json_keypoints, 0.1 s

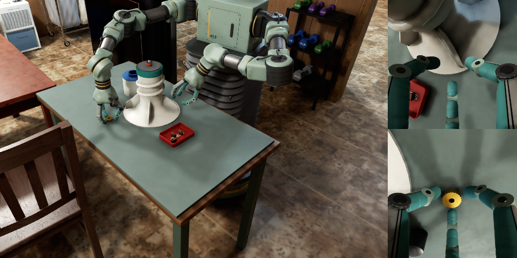R 645 -212 781, 0 0 -100, 67 -74 0, 40, tips 0 -28 147, 24 14 147, -24 14 147. L 418 -11 845, 33 -47 -82, -82 -57 0, 43, tips 0 30 146, 25 -15 146, -26 -15 147. Base. Camera 1353 663 1550, -67 -43 -61, -56 83 3
{"right": {"points": [645.2, -212.8, 901.2, 625.4, -190.1, 781.3, 665.6, -234.7, 781.2], "thumb": [0.0, -28.3, 146.9], "index": [24.1, 13.9, 146.6], "middle": [-24.3, 13.8, 146.6]}, "left": {"points": [379.2, 45.5, 943.1, 392.5, -28.8, 844.6, 444.3, 7.2, 844.6], "thumb": [0.0, 29.7, 146.4], "index": [25.4, -14.7, 146.2], "middle": [-25.7, -14.7, 146.6]}, "base": [0.0, 0.0, 0.000]}

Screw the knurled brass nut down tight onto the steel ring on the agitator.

{"right": {"points": [644.7, -212.8, 898.2, 625.0, -190.1, 778.2, 665.2, -234.7, 778.2], "index": [24.2, 13.9, 146.6], "middle": [-24.5, 13.8, 146.6]}, "left": {"points": [379.1, 45.7, 943.1, 392.2, -28.8, 844.7, 444.5, 7.6, 844.7], "thumb": [0.0, 29.9, 146.4], "index": [25.7, -14.9, 146.3], "middle": [-26.1, -14.9, 146.1]}}
